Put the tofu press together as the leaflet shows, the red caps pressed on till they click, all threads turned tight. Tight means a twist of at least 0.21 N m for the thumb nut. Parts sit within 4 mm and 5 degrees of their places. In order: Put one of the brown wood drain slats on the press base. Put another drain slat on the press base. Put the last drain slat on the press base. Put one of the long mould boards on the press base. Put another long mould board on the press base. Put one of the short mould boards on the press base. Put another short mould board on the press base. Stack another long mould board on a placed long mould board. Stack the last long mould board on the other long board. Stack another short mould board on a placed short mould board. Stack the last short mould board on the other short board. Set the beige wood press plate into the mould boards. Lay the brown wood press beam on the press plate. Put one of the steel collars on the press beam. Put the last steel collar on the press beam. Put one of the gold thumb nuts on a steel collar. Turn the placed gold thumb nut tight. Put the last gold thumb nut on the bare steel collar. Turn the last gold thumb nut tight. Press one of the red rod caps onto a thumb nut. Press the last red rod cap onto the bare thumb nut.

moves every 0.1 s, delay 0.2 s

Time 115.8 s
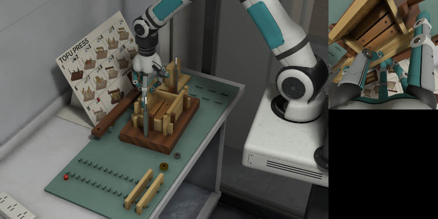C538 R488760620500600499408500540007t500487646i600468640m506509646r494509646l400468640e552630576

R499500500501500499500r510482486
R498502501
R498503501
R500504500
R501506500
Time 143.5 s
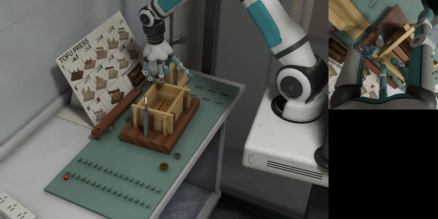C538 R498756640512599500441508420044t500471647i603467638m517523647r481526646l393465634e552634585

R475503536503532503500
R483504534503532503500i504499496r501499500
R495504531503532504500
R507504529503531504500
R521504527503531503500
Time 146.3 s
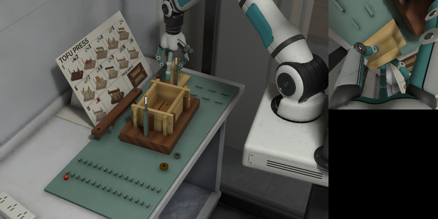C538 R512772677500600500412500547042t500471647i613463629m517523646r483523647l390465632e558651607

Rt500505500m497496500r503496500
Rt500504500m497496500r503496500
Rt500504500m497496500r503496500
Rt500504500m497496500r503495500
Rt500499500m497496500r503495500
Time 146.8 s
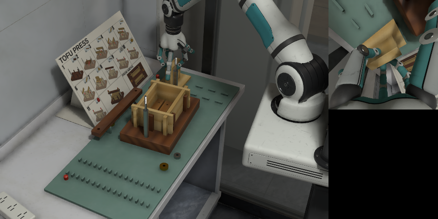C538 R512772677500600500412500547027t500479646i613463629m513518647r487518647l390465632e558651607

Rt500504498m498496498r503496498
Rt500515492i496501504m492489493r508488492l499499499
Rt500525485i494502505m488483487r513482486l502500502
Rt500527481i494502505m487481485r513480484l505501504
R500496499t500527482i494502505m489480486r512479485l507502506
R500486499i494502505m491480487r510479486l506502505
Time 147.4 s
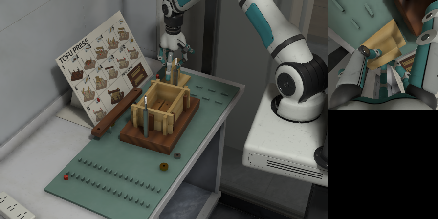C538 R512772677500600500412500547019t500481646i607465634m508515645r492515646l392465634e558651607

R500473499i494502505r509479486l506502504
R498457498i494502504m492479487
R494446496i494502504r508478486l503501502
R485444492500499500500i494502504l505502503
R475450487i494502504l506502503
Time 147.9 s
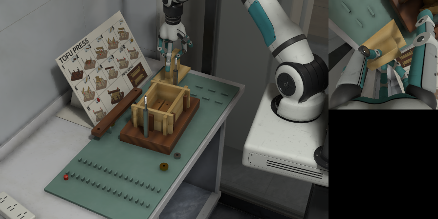C538 R511755677500600500412499547019t500481645i599468640m508515645r492515645l400467640e560643602

R463461481
R455472477499499500500i498501501m493478487r507478486l504501502
R450484475499498500500m494478487l505502502
R450492472
R455496465500499500500i499500500r507477486
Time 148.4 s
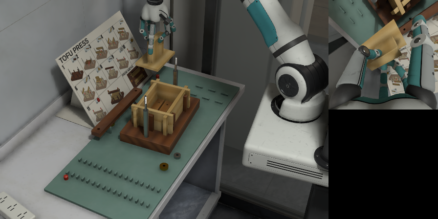C538 R489736667500600500411500545019t500481646i594470643m508515645r492515645l408470643e554641595

R464497457500498500500
R485496450i498501501m495478487r506477486
R507496446500498501500i497501501
R526496449500498501500
R536497453i497501501r505477487
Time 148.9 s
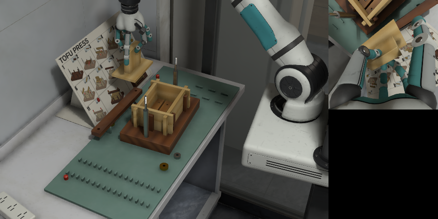C538 R476735642500600500410500543019t500481646i592470644m508514645r492514645l411471645e550635583

R540499457499499500500
R539500460m496478488r504477487
R535502466499499499500
R528504473
R518508483500499500500
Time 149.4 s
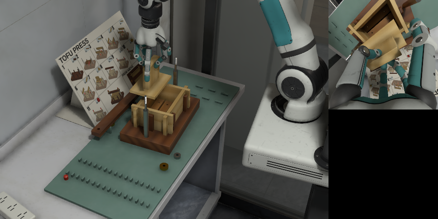C538 R495736619500600500409499541019t500481646i589471645m508514645r491514645l411471645e566619568

R510509491500499500500
R505506496t500527481m498478488r503477487
hold
hold
hold
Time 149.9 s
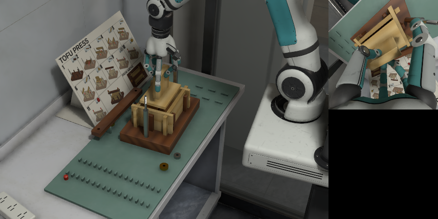C538 R500740614500600500408500540019t500481646i589471645m509514645r491514645l411471645e568618566

hold
R501500501499500499500m499478489r502477488
R501501501498500498500
R500503501498500498500
R500504501
R501506500t500528481m500478489r501477488
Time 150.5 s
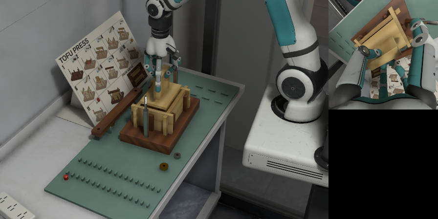C538 R500740614502600498408502540019t500480646i589471645m509514645r491514646l411471645e566619567

R502509500
R502513500
R501516500r500477488
R501518500
R500518500
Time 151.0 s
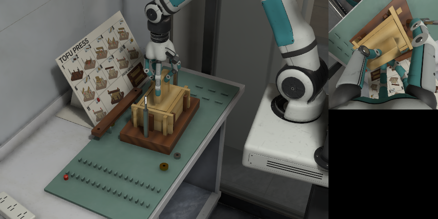C538 R500746614502600498408503540019t500480646i589471645m509514645r491514646l411471645e563621570

R501518500
R501515500m501478489r499477488
R502512500
R501508500
R501505500
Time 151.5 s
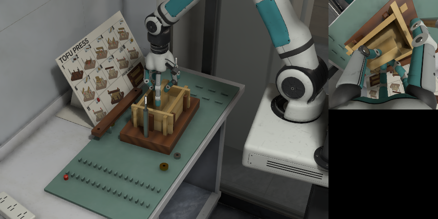C538 R500757614502600498408503540019t500480646i589471645m509514645r491514646l411471645e559624573

R501502500t500528480m502478489r498477489
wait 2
R501500500t500516491m500489495r500489495
Rt500501500m499500500r501500500
R501500500500501500500t500499500m500501500r500501500
Rm501500500r499500500
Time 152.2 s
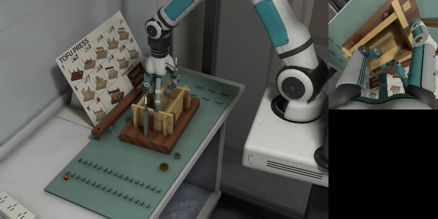C538 R500759614502600498408503540020t500479646i589471645m509514645r491514646l411471645e558625573

Rt500500499m502500500r498500500
Rt500500499i502499499m502501500r498501500l498499499
Rt500496500i503499499m505505500r495504500l497499499
R501497500t500491500i512496494m508509500r491509500l487496493
R501488500t500487500i513496492m509511501r491511500l484495491
R501476500t500491500i513496492r493509501l485495490
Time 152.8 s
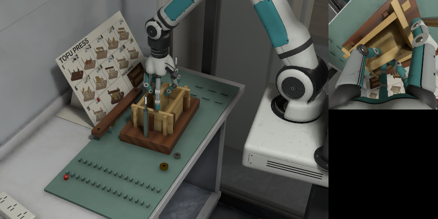C538 R500759614502600498409503541028t500476646i591470644m512518645r488517646l409470644e558625573

R501462499500499500500t500497500i511496491l488496491
R498453500i510497492l495498496
R485458502500501500500t500501500i505498495
R471471504500502500500i503499498l496499496
R459495506501502501500i503499498l497499497
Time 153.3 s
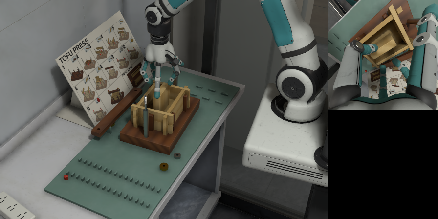C538 R499741614502600498408502540051t500466646i608465634m520527647r480527647l391465633e565619568

R454516507501502501500i504499496
R452526506500503501500
R453528506500503501500i503499497
R457532506501502502500
R463537505501502502500
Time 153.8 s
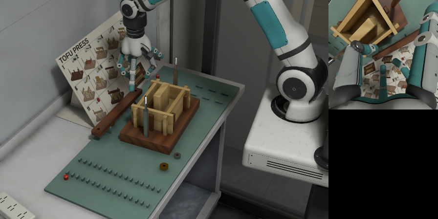C538 R475745618502600499410502544052t500466646i609465633m520527647r480527647l388464630e547632574

R475543503
R487547502i503499497
R496543501
R500535500
R501525500501501501500
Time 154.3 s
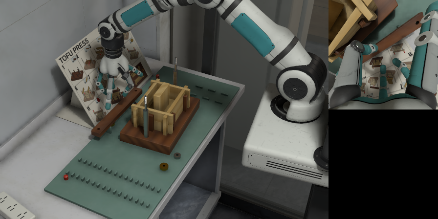C538 R460767620501600499411501546052t500466646i611464631m520527647r480527647l388464630e534649580

R502517500
R502509500500500501500
hold
hold
hold
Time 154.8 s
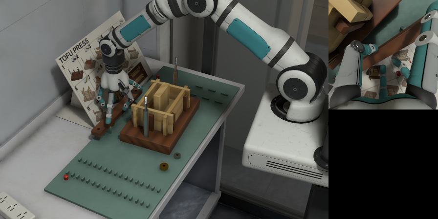C538 R460778620500600500412500547052t500466646i611464631m520527647r480527647l388464630e532653581

hold
R501501502
R502503503
R502507503
R502510501
R501511500
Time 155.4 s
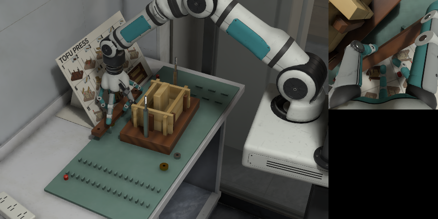C538 R460780621500600500412500547052t500466646i611464631m520527647r480527647l388464630e531655582

R501509500
R501505500
hold
hold
hold
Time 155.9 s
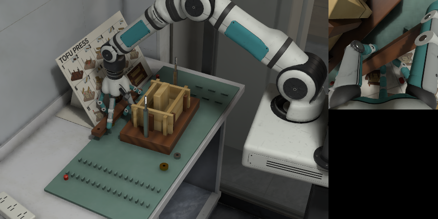C538 R460784621500600500412500547052t500466646i611464631m520527647r480527647l388464630e530657582

Rt500503500i501499498m498497500r502497500
Rt500505500m497496500r503496500
Rr503496500
Rt500505500m497496500r503496500
Rt500504500m497496500r503496500
Rt500504500i504499496m497496500r503496500
Rt500499500m497495500r501499500
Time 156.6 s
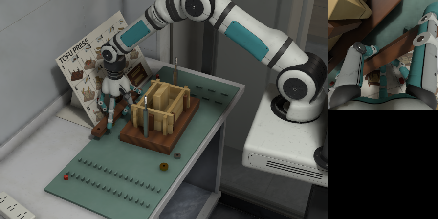C538 R460784621500600500412500547040t500472646i609464633m516523647r483523647l388464630e530657582

Rt500510496i503499497m495492496r506492496l502500502
Rt500521489i501500500m490485491r511485491l506502505
Rt500529482i497501502m486480485r514479485
R501493500i495502504m488481487r512480487l506502505
R501482500t500528483i494502505m489479487r510479488l506502505
R503469500i494502505m491479488r509479488l506502505
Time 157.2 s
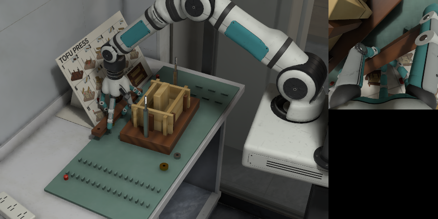C538 R460783621500600500412500547032t500475646i606465635m511520645r488520645l394465634e530657582

R506456500500499500500i494502504m492479488l506502504
R512450499i497501502r508478488l506502504
R519448497
R526451496500499500500t500527484i497501502m493478488l506502503
R532454495500498499500
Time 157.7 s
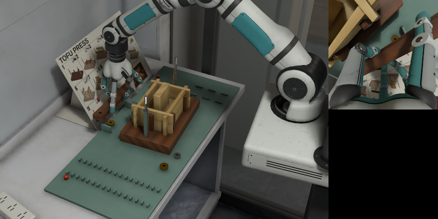C538 R465761620499600500411499546032t500475646i599467640m511520645r488520645l402468641e540641578

R537458495500498499500m494477488r507477488l505502502
R540461494499498500500l505502502
R542465494499498499500
R543469494500498499500
R540477494500498499500t500528483m494478488r505477488
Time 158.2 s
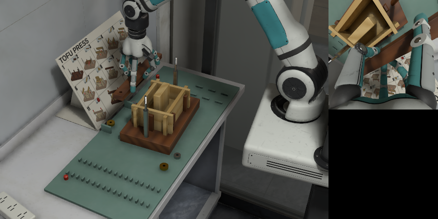C538 R485739617499600500410499543032t500474646i596468642m512520645r488520645l410471644e559623570

R534488495500498499500
R523500497m495477488l501500501
R511509499
R504510499
Rm496477489r504477489
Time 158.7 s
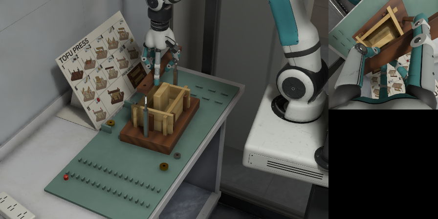C538 R500735614500600500409500540032t500474646i596468642m512519645r488520645l410471645e570617565

R501500500
hold
Rm497477489r503477489
hold
R500501500500500498500
R500503500500500497500m498477489r502476489
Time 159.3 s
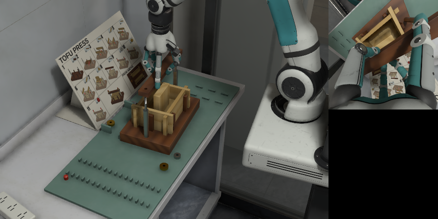C538 R500736614500600500409500540032t500474646i596468642m512519646r488520646l411471645e569617565

R501505500
R502505500
R502504500
R501504500m499477489r501476489
R501504500
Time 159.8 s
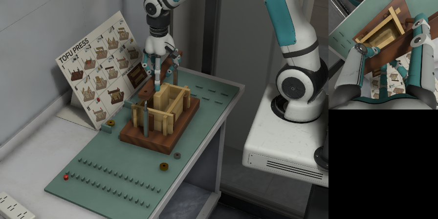C538 R500739614503600500409503540032t500474646i596468642m512519646r488519646l411471645e567618566

R501505500
R501505500t500529482m500477489r500476489
R501504500
R501504500
R501504500
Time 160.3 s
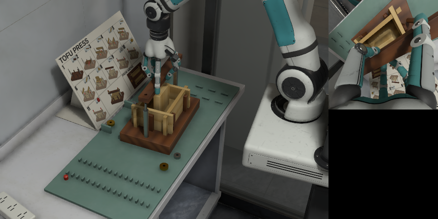C538 R500742614503600500409503540032t500474646i596468642m512519646r487519646l411471645e565619567

R501504500r499476489
R501504500
R501504500m501477490r498476489
R501504500
R500503500
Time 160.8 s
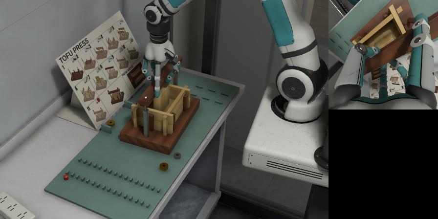C538 R500745614503600500409503540032t500474646i596468642m512519646r487519646l411471645e564620568

R501501500
R502500501m502477490r497476490
hold
R502500499
hold
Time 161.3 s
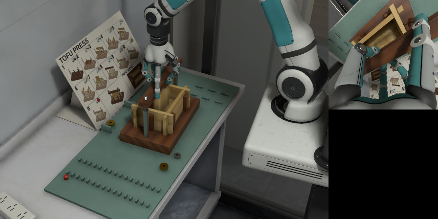C538 R500747614503600500409503540032t500474646i596468642m513519646r487519646l411471645e564620569

R500500499m503477490r496476490
R500501499
R501502500
R501503501
R501504501m504477491r495476490
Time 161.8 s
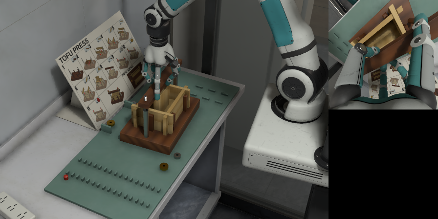C538 R500748614503600500409503540032t500474646i596468642m513519646r487519646l411470645e563621569

R501504500
R502504500
R502505500
R501505500m505477491
R501504500
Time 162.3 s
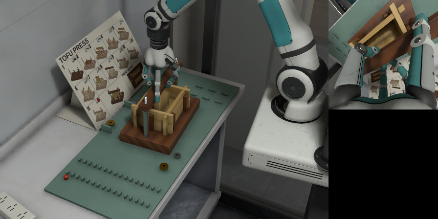C538 R500751614503600500409503540032t500474646i596468642m513519646r487519646l411470645e562622570

R501504500
R501503500m506477490r494476490
R501501500
hold
hold
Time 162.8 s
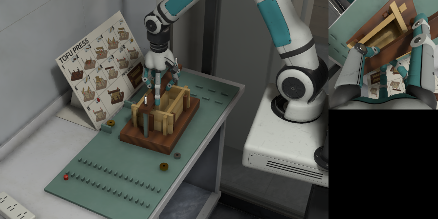C538 R500753614503600500409503540032t500473646i596468642m513519646r487519646l411470645e561622571

Rt500516492m503488496r501490496
R501499500500501500500t500499500m500499500r501500500
Rm501500500r499500500
Rm501501500r498500500
Rt500500499r498500500
Rm501501500r498500500
R501498500t500496500m503503500r496503500
R501496500t500496500m504503500
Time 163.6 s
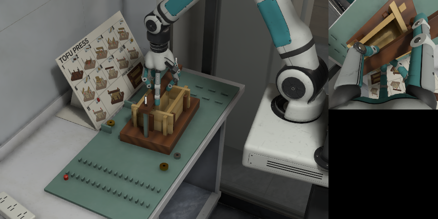C538 R500753614503600500409503541037t500470646i596468642m514521646r486521646l411471645e561622571

R501492500t500497500m503502500
R501488500t500501500m501501500
R501485500i507498495m501502500r499502500l490497495
R501485500t500501500i509497493m501502500r499502500l485495491
R501490500i513496490m502502500r499502500l485495491
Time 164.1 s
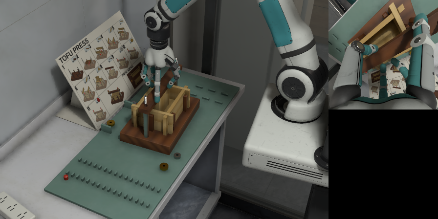C538 R500748614503600500409503541044t500468646i597468642m517524646r483524646l409470645e563621569

Ri510497492r499501500l488496491
Ri508498494l490497492
Ri504499496l492498493
R502497500t500501500i503499497r500499500
R505488498500501500500t500504500m498497500r502496500
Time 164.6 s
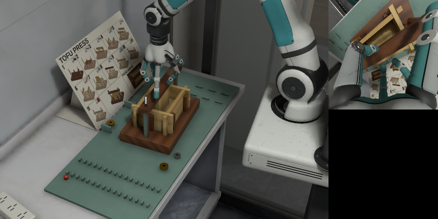C538 R500746614503600500409503541047t500468646i612464630m519526646r482526646l390464632e564620569

R510481495502505499500
R523490487505513497500t500504500i503499497r503497500
R536504479508520495500t500504500m498497500r503497500
R542516476510523494500m498497500
R543523476511523495500t500499500m500501500r500499500
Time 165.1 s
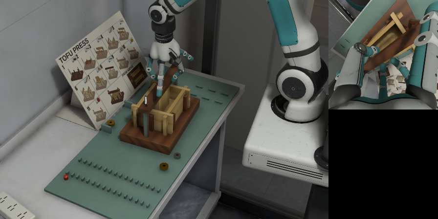C538 R510743609508599506418503557038t500473646i610464631m517523646r484522646l387464629e571616562

R542531476512523496500t500506497i501500499m497496498r503495497l502500502
R539537478511522497500t500501500i502499498m500500501r500499500l500499500
R531544482509517498500t500501500m499499500r501499500l500499500
R523549487507512498500t500507497i501500499m496494497r505494497l503501502
R514547493504508499500t500517491i497501502m491487492r510487492l505502505
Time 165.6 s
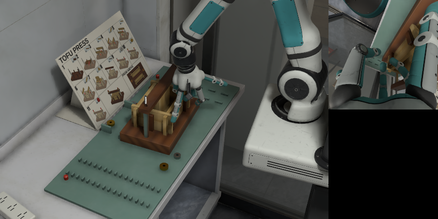C538 R531761597520596521447493584032t500476646i610464632m515521646r486519646l387463629e568616559

R506540497t500515492i494502505r509488493l506502505
R503529499t500493504i504499496m503505503r496505503l497499497
R502519500t500485508i505498496m506509506r492511506
R501509500m506509506r492511506
hold
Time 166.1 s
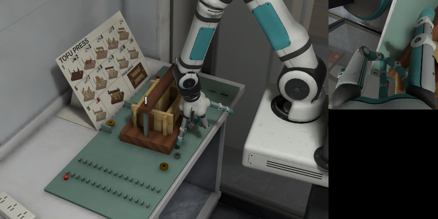C538 R535781595523595523453490588022t500481644i607465635m512516644r489514644l390464631e552626566

R501500500i504499496
hold
hold
R499500500
R498502499
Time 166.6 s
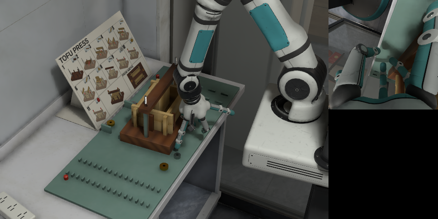C538 R534782595523595523453490588033t500475647i612464630m514520646r485520646l387463629e551627566

R499505499
R501508500
R501508500
R501506500
hold
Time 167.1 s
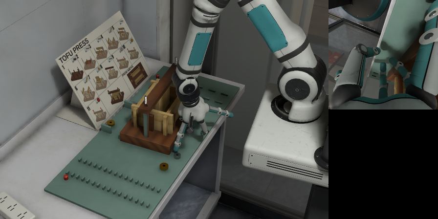C538 R534785595523595523453490588033t500475647i612464629m514520646r485520646l387463629e548629567

hold
R501499498
R501500495
R501500492
R502499490
